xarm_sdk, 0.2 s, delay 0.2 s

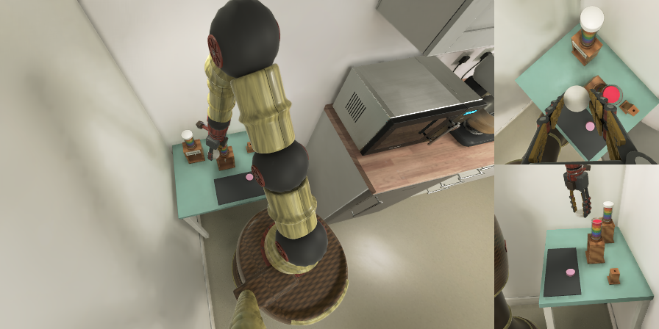R 559 44 255, 19 13 -97, 57 -82 0, 54. Camera 35 161 1084, 41 -23 -88, -49 -87 0
arm.set_servo_cartesian([558.5, 44.4, 254.8, -180.0, -13.2, 34.8])
arm.set_gripper_position(351)

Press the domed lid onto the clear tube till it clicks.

arm.set_servo_cartesian([598.6, -19.6, 267.8, -180.2, -12.8, 31.1])
arm.set_gripper_position(289)
